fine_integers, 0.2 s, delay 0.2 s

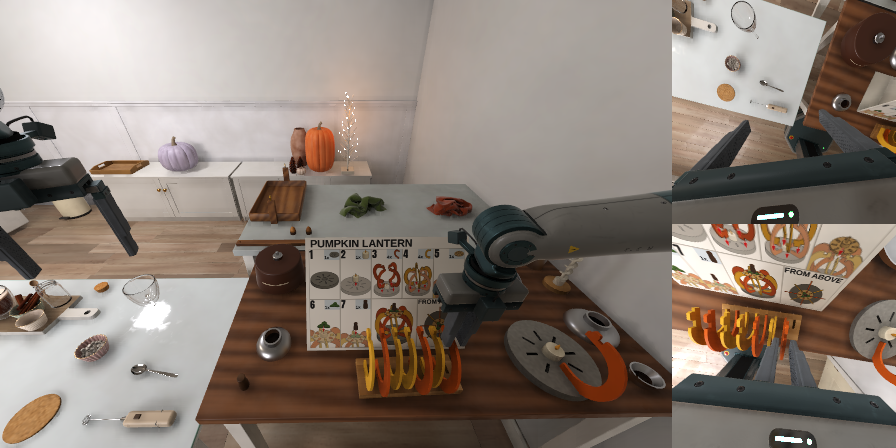R 427 -211 175, 0 0 -100, 12 -99 0, 19. L 419 473 351, 0 0 -100, 48 -88 0, 128. Base. Camera 142 8 637, 82 6 -56, 8 -100 0
42704,-21072,17474,-31351,-1906,40,1930,41891,47324,35130,-30407,-7787,-28,12800,0,0,0

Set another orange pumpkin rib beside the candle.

42704,-21138,14581,-31352,-1911,16,1930,41904,47317,35128,-30411,-7788,-24,12800,-11,8,3
